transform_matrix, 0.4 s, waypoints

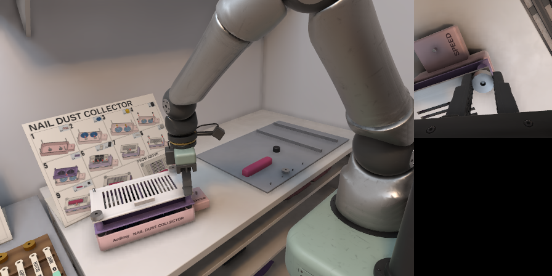R 387 250 107, 0 0 -100, -85 53 0, 24. Base. Camera -107 587 492, 71 -59 -39, -66 -75 -5
matrix: -0.530 -0.848 -0.001 0.387 -0.848 0.530 0.001 0.250 0.000 0.001 -1.000 0.107; gripper: 0.024
base: 0.000 0.000 0.000

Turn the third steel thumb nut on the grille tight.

matrix: -0.526 -0.850 -0.001 0.387 -0.850 0.526 0.001 0.250 0.000 0.002 -1.000 0.108; gripper: 0.038
